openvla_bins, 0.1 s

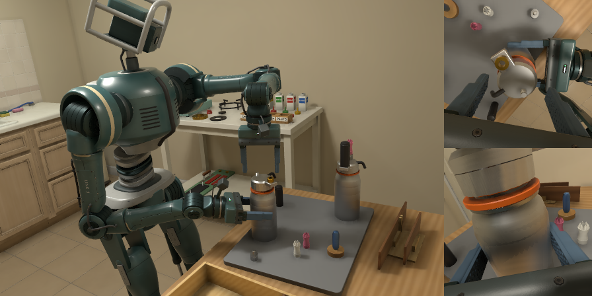R 127 177 1092, 100 5 8, 6 32 -95, 75. L 109 56 1048, 7 95 31, -98 1 19, 78. Base. Camera 631, -9 -94 -32

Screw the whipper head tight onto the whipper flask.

128 128 128 128 128 128 152 128 128 128 125 87 114 181 128 128 128
